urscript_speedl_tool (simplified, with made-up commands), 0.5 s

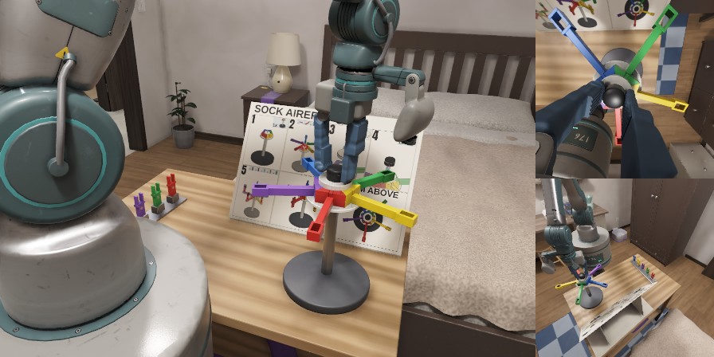R 136 291 616, -1 100 0, 78 1 -63, 32. Camera 543, 1 44 90, 100 -1 0

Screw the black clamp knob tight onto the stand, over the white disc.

speedl(in_tool([0.000, 0.000, 0.000, 0.00, 0.00, -0.01]), a=5)
rq_move(133)
